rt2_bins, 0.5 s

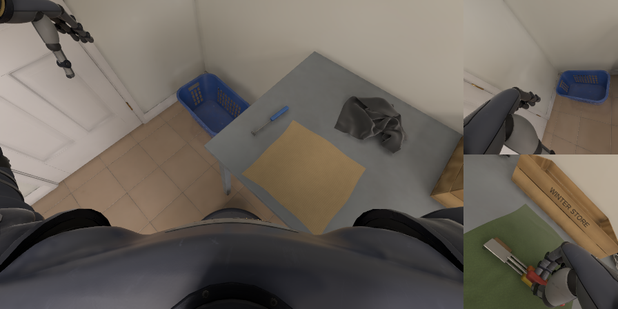R -153 -665 37, 0 0 -100, 80 -59 0, 11, tips 14 33 124, 20 60 125, 4 58 125, -13 57 122, -28 57 109. L 495 357 308, 0 0 -100, -100 0 0, 96, tips 15 12 123, 21 -106 124, 4 -106 125, -13 -107 122, -28 -104 102. Base. Head 0 66. Camera 110 0 597, 41 0 -91, 0 -100 0

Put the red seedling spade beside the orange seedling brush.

0 128 128 127 128 128 128 255 130 112 134 128 138 132 127 132 131 127 130 129 128 128 128 128 128 128 128 128 128 0 128 128 128 128 128 128 128 128 128 128 128 128 128 128 128 128 128 128 128 128
